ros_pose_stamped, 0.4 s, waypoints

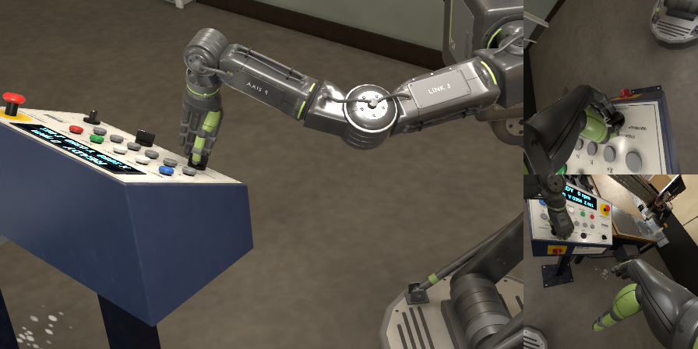R 421 -67 1207, 0 0 -100, 100 0 0, 96, tips 15 -12 123, 21 106 124, 4 106 125, -13 107 122, -28 104 102. L 640 194 996, 36 35 -87, 18 88 43, 23, tips 16 -26 124, 21 -64 125, 4 -63 125, -12 -64 122, -28 -67 110. Camera 565 1573 1865, -2 -83 -56, -99 8 -7
right_pose: {position: {x: 0.4211, y: -0.0667, z: 1.2073}, orientation: {x: -0.707, y: -0.707, z: 0.001, w: 0.000}}
right_gripper: {position: 0.0960}
right_thumb: {thumb_x: 0.0149, thumb_y: -0.0120, thumb_z: 0.1231}
right_index: {index_x: 0.0211, index_y: 0.1056, index_z: 0.1242}
right_middle: {middle_x: 0.0039, middle_y: 0.1063, middle_z: 0.1253}
right_ring: {ring_x: -0.0126, ring_y: 0.1067, ring_z: 0.1216}
right_little: {little_x: -0.0282, little_y: 0.1043, little_z: 0.1022}
left_pose: {position: {x: 0.6400, y: 0.1943, z: 0.9959}, orientation: {x: 0.129, y: 0.957, z: 0.204, w: 0.159}}
left_gripper: {position: 0.0227}
left_thumb: {thumb_x: 0.0156, thumb_y: -0.0260, thumb_z: 0.1241}
left_index: {index_x: 0.0209, index_y: -0.0645, index_z: 0.1252}
left_middle: {middle_x: 0.0042, middle_y: -0.0630, middle_z: 0.1255}
left_ring: {ring_x: -0.0124, ring_y: -0.0635, ring_z: 0.1218}
left_little: {little_x: -0.0277, little_y: -0.0673, little_z: 0.1095}

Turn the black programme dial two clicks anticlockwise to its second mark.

left_pose: {position: {x: 0.6410, y: 0.1957, z: 0.9938}, orientation: {x: 0.129, y: 0.957, z: 0.205, w: 0.159}}
left_gripper: {position: 0.0181}
left_thumb: {thumb_x: 0.0145, thumb_y: -0.0231, thumb_z: 0.1241}
left_index: {index_x: 0.0209, index_y: -0.0568, index_z: 0.1253}
left_middle: {middle_x: 0.0042, middle_y: -0.0548, middle_z: 0.1255}
left_ring: {ring_x: -0.0124, ring_y: -0.0553, ring_z: 0.1218}
left_little: {little_x: -0.0276, little_y: -0.0577, little_z: 0.1095}
